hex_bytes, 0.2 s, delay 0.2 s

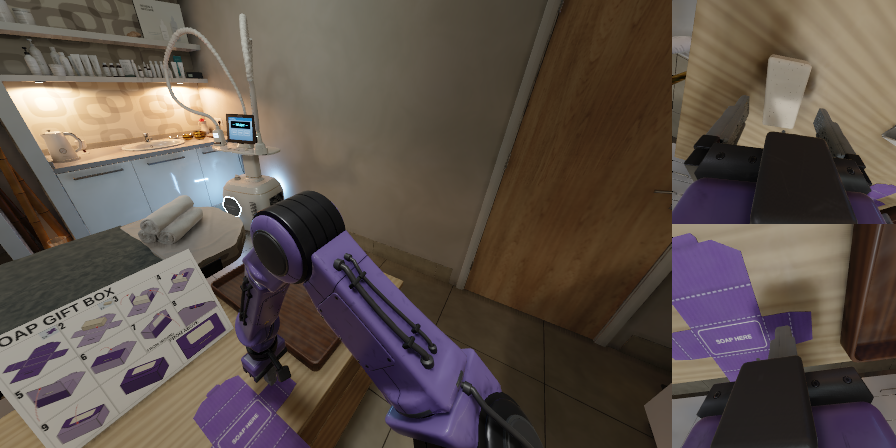R -171 659 357, 0 100 0, 59 0 81, 0. L -708 640 -15, 0 100 0, 24 0 97, 94. Base. Camera 709, 0 49 87, 100 0 0

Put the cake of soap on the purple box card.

800800800800800800FFF8037F88CC800800800000800800800
